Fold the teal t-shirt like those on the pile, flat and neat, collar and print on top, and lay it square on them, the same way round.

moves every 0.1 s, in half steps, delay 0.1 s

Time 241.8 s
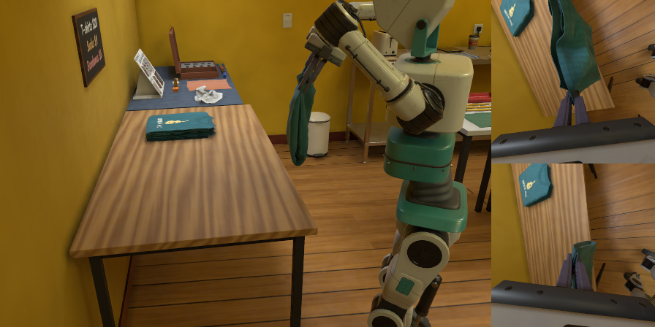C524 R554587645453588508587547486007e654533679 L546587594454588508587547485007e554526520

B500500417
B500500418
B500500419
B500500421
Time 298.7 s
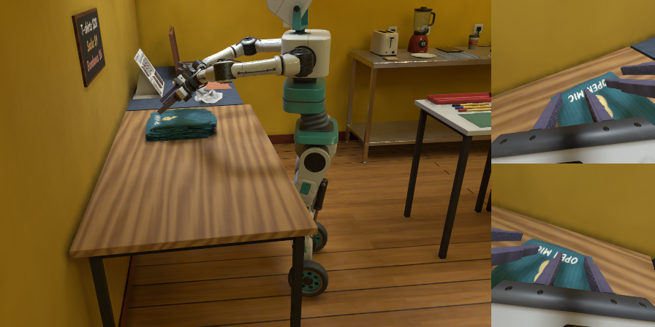C524 R392647777428563471463500593055e506584827 L396647746424563513517500599056e479586672

R539500505502498495500 L538500503500500496500
R540500504 L539502505498500496500
R540500504501500497500 L539500507498500496500
R537500506500500496500 L537500506500500496500
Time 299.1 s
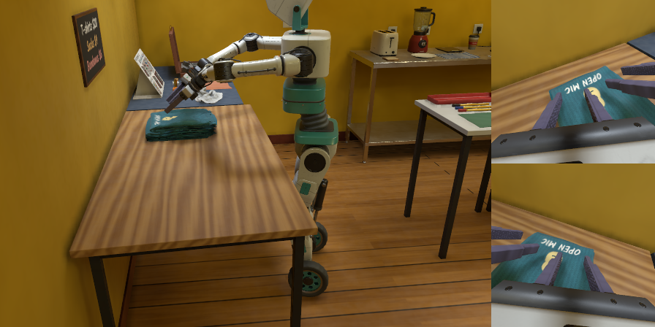C524 R400647778429565472462500593055e509580834 L404647747425565513517500599056e479585670

R531502504 L531500504
R523502502501500497500 L524500503499500498500
R516500501 L515500503499500498500
R510500502 L507500501
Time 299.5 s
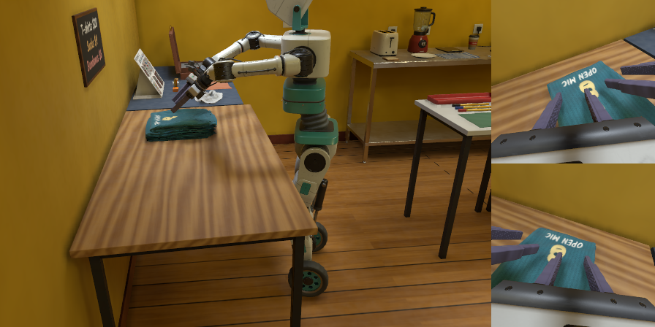C524 R407647779431566472462500593055e512578839 L411647748427567513517500599056e479585669

R503500501
hold
hold
R497504499 L498506501
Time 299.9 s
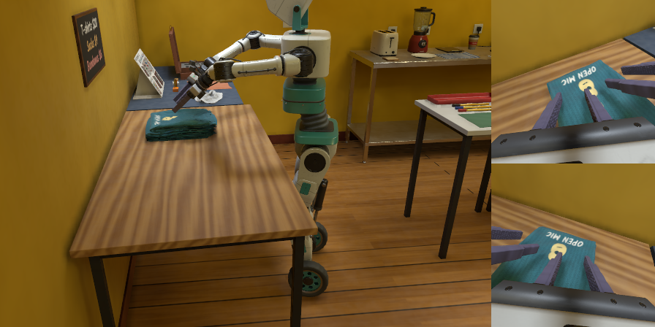C524 R408647780431567472463500593055e513578840 L412647748427567513517500599056e479585669

R497510499 L498510501
R496516500 L496518500
R493520499502500499500 L493522499
R493524499 L493524499
